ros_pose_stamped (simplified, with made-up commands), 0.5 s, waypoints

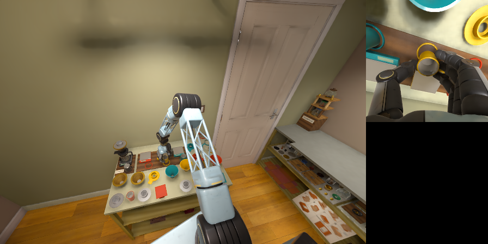R 751 -35 73, 0 1 -100, 1 100 1, 47, tips 0 -34 176, 30 27 177, 0 36 179, -30 26 177. Base. Camera 18 163 1000, 73 -38 -58, -46 -89 0
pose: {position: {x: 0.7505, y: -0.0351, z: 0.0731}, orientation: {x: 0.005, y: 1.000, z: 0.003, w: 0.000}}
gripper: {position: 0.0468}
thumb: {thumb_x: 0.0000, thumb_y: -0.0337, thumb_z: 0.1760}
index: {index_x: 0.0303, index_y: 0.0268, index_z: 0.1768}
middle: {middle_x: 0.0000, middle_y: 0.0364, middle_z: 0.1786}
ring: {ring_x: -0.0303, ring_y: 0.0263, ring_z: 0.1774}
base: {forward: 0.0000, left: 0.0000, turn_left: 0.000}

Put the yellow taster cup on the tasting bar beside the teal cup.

pose: {position: {x: 0.7360, y: -0.0364, z: 0.0710}, orientation: {x: 0.001, y: 1.000, z: 0.000, w: 0.001}}
gripper: {position: 0.0318}
thumb: {thumb_x: 0.0000, thumb_y: -0.0275, thumb_z: 0.1750}
index: {index_x: 0.0303, index_y: 0.0275, index_z: 0.1778}
middle: {middle_x: 0.0000, middle_y: 0.0265, middle_z: 0.1767}
ring: {ring_x: -0.0303, ring_y: 0.0269, ring_z: 0.1774}
base: {forward: 0.0001, left: 0.0000, turn_left: 0.000}
